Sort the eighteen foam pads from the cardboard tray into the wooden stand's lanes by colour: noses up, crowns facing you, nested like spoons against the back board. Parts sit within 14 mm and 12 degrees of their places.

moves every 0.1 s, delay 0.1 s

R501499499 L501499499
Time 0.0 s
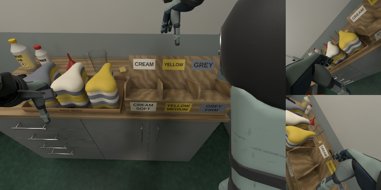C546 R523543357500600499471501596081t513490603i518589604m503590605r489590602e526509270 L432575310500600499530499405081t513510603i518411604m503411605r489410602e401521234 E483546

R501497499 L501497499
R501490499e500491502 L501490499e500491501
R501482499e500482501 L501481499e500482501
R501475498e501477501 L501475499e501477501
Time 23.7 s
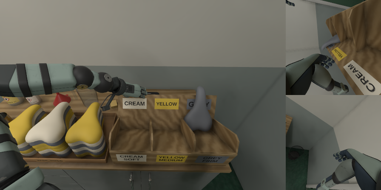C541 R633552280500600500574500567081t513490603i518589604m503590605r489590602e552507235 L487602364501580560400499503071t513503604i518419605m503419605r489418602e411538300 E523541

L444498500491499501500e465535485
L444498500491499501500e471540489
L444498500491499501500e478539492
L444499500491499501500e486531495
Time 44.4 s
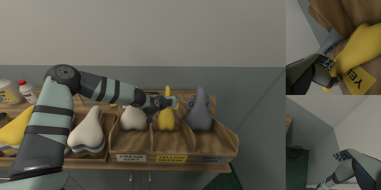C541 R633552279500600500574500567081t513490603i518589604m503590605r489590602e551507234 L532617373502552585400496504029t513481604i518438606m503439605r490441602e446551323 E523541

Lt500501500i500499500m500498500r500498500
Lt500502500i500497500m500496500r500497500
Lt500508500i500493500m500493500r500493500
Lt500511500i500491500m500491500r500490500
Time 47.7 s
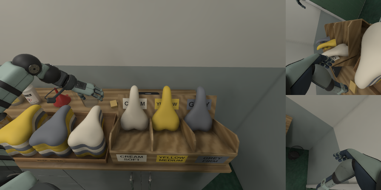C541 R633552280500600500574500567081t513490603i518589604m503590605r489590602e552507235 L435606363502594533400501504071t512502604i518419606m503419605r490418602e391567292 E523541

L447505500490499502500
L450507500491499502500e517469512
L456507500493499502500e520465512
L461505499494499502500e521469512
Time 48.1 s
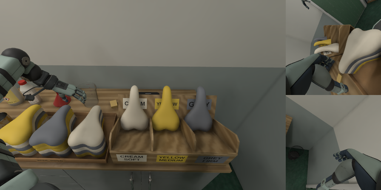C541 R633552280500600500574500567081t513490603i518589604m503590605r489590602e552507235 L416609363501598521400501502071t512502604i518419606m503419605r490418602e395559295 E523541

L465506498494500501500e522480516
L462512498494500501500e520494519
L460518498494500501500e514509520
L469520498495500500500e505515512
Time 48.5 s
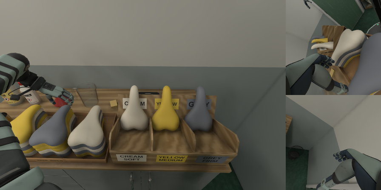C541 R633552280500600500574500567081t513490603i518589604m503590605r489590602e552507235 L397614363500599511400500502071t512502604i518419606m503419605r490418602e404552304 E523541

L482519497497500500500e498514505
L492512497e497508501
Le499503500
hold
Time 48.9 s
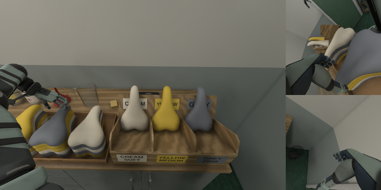C541 R633552279500600500574500567081t513490603i518589604m503590605r489590602e553507235 L392620362500600508400500502071t512502604i518419606m503419605r490418602e404556304 E523541

hold
hold
hold
L500506499
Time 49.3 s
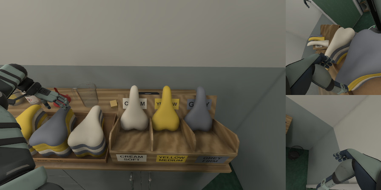C541 R633552280500600500574500567081t513490603i518589604m503590605r489590602e552507235 L392620362500600508400500502071t512502604i518419606m503419605r490418602e403556304 E523541

L501512498500500499500e495506498
L501519498e493509496
L501521498500499499500t501498500m500502500r500502500e493511497
L500518498500499499500t501497500i500504500m500504500r500504500
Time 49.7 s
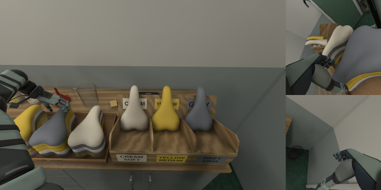C541 R633552280500600500574500567081t513490603i518589604m503590605r489590602e552507235 L392626362501600508400501502071t512502604i518419606m503419605r490418602e402558303 E523541

L501511499501500499500t500494501i500502500m500502500
L501506498t500499500i500499500m500501500r500501500
Li500501500m500501500r500501500
hold
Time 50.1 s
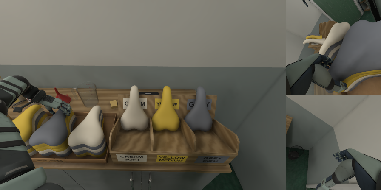C541 R633552280500600500574500567081t513490603i518589604m503590605r489590602e552507235 L392631362502600508400502502065t513499605i518421606m503422605r490422602e400561303 E523541

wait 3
Lt500496500i500502500m500504500r500504500
Lt500495500i500503500m500505500r500505500
Lt500495500i500503500m500505500r500505500
Lt500495500i500503500m500505500r500505500
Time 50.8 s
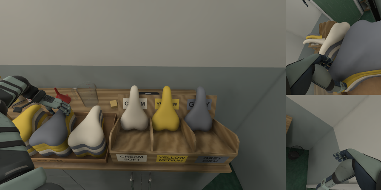C541 R633552280500600500574500567081t513490603i518589604m503590605r489590602e552507235 L392631362502600508400502502058t513496604i518424606m503426605r490426602e400561303 E523541

Lt500495500i500503500m500505500r500505500
Lt500495500i500503500m500505500r500505500
Lt499500500i500504500m501500500r500505500
Lt500501500m500499500r500505500
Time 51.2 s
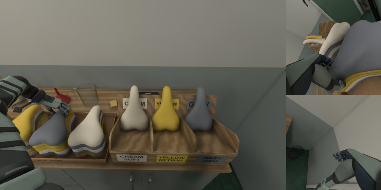C541 R633552280500600500574500567081t513490603i518589604m503590605r489590602e552507235 L392631362502600508400502502051t513492604i518427606m503430605r490431602e400561303 E523541

Li500499500r500502500
Lt501490500i500502500m500503500
Lt501482498i500507499m500506499r500502500
Lt501476497i500512499m500507499r500503500
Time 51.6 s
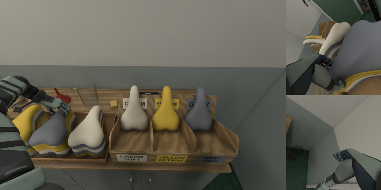C541 R633552280500600500574500567081t513490603i518589604m503590605r489590602e552507235 L392631362502600508400502502050t513492605i518429606m503430605r490433602e400561303 E523541

L501495498
L501488498t501477496i500513499m500508499r500504499
L502476499
L502465498r500504499
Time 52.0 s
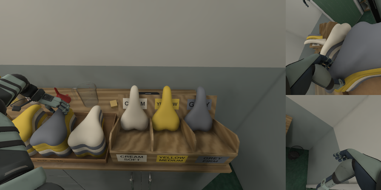C541 R633552280500600500574500567081t513490603i518589604m503590605r489590602e553507235 L392628362502600508400502502045t513489605i518431605m503432605r490434602e401560303 E523541

L510458498501500500500r500504500
L523456498503500500500
L535459498504500500500
L543466498505500500500
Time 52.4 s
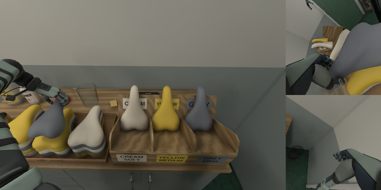C541 R633552280500600500574500567081t513490603i518589604m503590605r489590602e552507235 L401609363502599512400502502042t513487604i518432606m503433605r490435602e402547297 E523541

L547472499506500500500r500504499
L549477500506500500500e490502488
L550481499506500499500e488517497
L551483498506500499500e488524501
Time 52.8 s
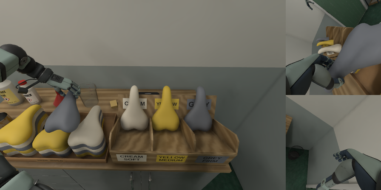C541 R633552280500600500574500567081t513490603i518589604m503590605r489590602e552507235 L419600364502598520400501502040t513486604i518433606m503434605r489436602e399544292 E523541

L551484499507500500500t500479495i499514497m500509498r500504500e491522502
L553484499508500500500e495518505
L555485498508501500500e500513509
L554487498507501499500e504507510
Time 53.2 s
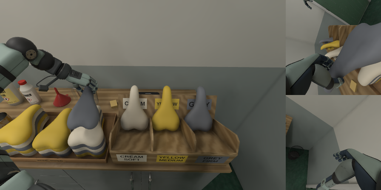C541 R633552280500600500574500567081t513490603i518589604m503590605r489590602e552507235 L444593364501595532400500502037t513485604i517435605m503436605r489438602e395555293 E523541

L554489499507500499500t500479495i500511498m501507499r501504500e507499509
L555489499508500499500e510492509
L556490499508501499500
L556491499508501499500r500504499
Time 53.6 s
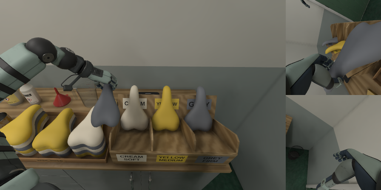C541 R633552280500600500574500567081t513490603i518589604m503590605r489590602e552507235 L466589365501591542400500502034t513483604i517436605m503437605r490439602e399552297 E523541

L556492498508500499500
L556493498508500499500
L556493498508501499500
L555494499508501500500
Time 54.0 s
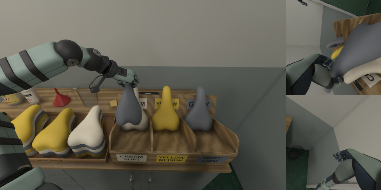C541 R633552280500600500574500567081t513490603i518589604m503590605r489590602e552507235 L487587365502586551400500502033t513482604i517436605m504438605r490440602e406546301 E523541

L555495499509501500500
L555496498509500500500
L555496498508500499500t499483496r500504499
L554497498508501499500t499481495i500512498m500508498
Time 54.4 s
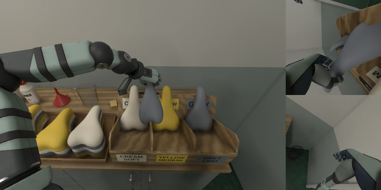C541 R633552280500600500574500567081t513490603i518589604m503590605r489590602e552507235 L513584366502578562400500503031t513481604i517437605m504438605r490440602e426535309 E523541

L554498498509501500500
L554499498509500500500
L554499498509500499500e551498508
L554500498509500500500e552502506
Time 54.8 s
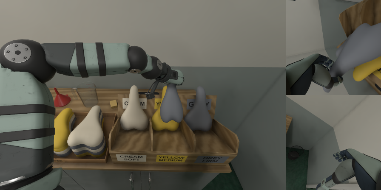C541 R633552279500600500574500567081t513490603i518589604m503590605r489590602e551507235 L537584366502570572400499503029t512481604i517439605m503440604r489441601e447532312 E523541

L554501498509500500500
L554502498510501500500
L553502497510501499500
L551504497510500499500
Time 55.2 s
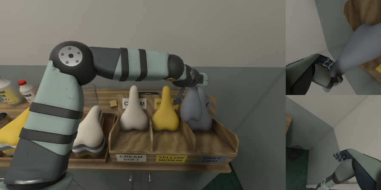C541 R633553279500600500574500567081t513490603i518589604m503590605r489590602e551507235 L557585366502561579400498504028t512480604i517439605m503440604r489441601e464533312 E523541

L545504497509500500500
L533503498507500500500
L520502499504500500500
hold
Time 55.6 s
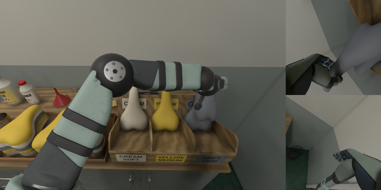C541 R633553279500600500574500567081t513490603i518589604m503590605r489590602e551507235 L575586366502551586400498503027t512480604i517440605m503441604r489442601e485538307 E523541

L499499499
L497498499501500499500
Lt500481495i500510498m500507499r500503500
hold
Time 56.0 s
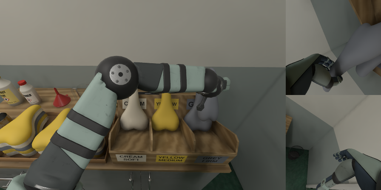C541 R633552279500600500574500567081t513490603i518589604m503590605r489590602e551507235 L576586366502550587400498503027t512479604i517440605m503441604r489442601e487538307 E523541

L499503498
L498510496i500510498r501504499e500507505
L497520493e501510507
L496531490500500501500e503512506
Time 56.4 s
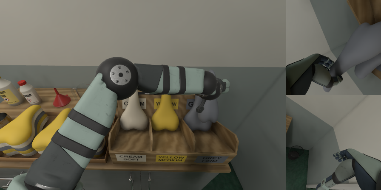C541 R633553279500600500574500567081t513490603i518589604m503590605r489590602e551507235 L576591365502550587400499503026t512479604i517440605m503441605r490443602e486540309 E523541

L496539489e505515506
L497542490e507519507
L497536496
L497525505
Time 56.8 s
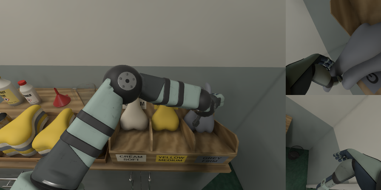C541 R633553279500600500574500567081t513490603i518589604m503590605r489590602e551507235 L575606361502550587400497503025t512479604i517440605m503442605r490443602e488545310 E523541

L498515510
L498510510
L498506507t500490497i500505499m500503499r500502500
Lt500499500i500501500m500501500r500501500
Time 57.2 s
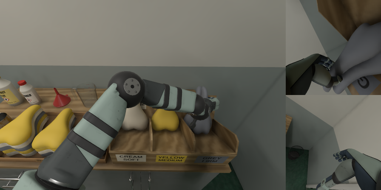C541 R633553279500600500574500567081t513490603i518589604m503590605r489590602e551507235 L575613365501550587400497503025t512479604i517441605m503442605r490443602e489550312 E523541

L499499500501500500500t500501500i500499500m500499500r500499500
hold
Lt499500500i500499500m500499500r500498500
L498499499i500499500m500499500r500498500
Lt500504500i500495500m500495500r500495500
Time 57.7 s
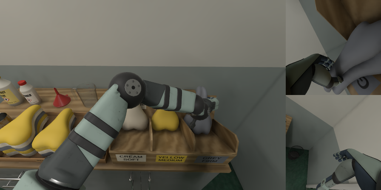C541 R633553279500600500574500567081t513490603i518589604m503590605r489590602e551507235 L575613366502549587400497503030t513482605i517438605m503440605r490441602e490551312 E523541

Lt500509500i500491500m500490500r500491500
Lt500513500i500488500m500488500r500489500
Lt500512500i500489500m500489500r500488500
Lt500510500i500491500m500491500r500489500
